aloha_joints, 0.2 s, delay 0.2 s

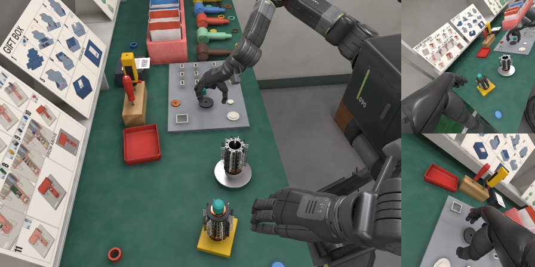R joints 120 53 -124 117 -119 71 -88, 486 -268 96, 1 -1 -100, 93 -38 2, 67, tips 15 6 124, 23 87 126, 6 88 125, -10 40 66, -22 39 59. L joints 95 57 -47 79 101 -101 -5, 467 338 333, -11 -15 -98, -80 60 0, 96, tips 15 12 123, 21 -106 124, 4 -106 125, -13 -107 122, -28 -104 102. Torso joints 321. Base. Camera 654 557 840, -10 -67 -74, -98 18 -3
[1.661, 1.001, -0.818, 1.380, 1.762, -1.765, -0.085, 1.00, 0.015, 0.012, 0.123, 0.021, -0.106, 0.124, 0.004, -0.106, 0.125, -0.013, -0.107, 0.122, -0.028, -0.104, 0.102, 2.094, 0.923, -2.168, 2.042, -2.081, 1.238, -1.530, 0.70, 0.015, 0.006, 0.124, 0.023, 0.087, 0.126, 0.006, 0.088, 0.125, -0.010, 0.040, 0.066, -0.022, 0.039, 0.059, 0.321, 0.000, 0.000, 0.000]

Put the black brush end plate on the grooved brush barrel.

[1.663, 1.000, -0.818, 1.379, 1.762, -1.767, -0.086, 1.00, 0.015, 0.012, 0.123, 0.021, -0.106, 0.124, 0.004, -0.106, 0.125, -0.013, -0.107, 0.122, -0.028, -0.104, 0.102, 2.017, 1.141, -2.167, 1.950, -2.090, 0.961, -1.997, 0.69, 0.015, 0.006, 0.124, 0.023, 0.087, 0.126, 0.006, 0.088, 0.125, -0.010, 0.040, 0.065, -0.021, 0.039, 0.060, 0.321, 0.000, 0.000, 0.000]
